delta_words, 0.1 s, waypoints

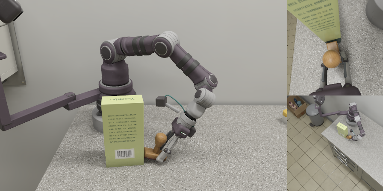R 45 424 571, -57 82 -6, -11 0 99, 29. Camera 449, 0 41 91, 100 0 0

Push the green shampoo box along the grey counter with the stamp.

R right 28 away 2 tipaway 1 cw 1 tipright 8 close 29
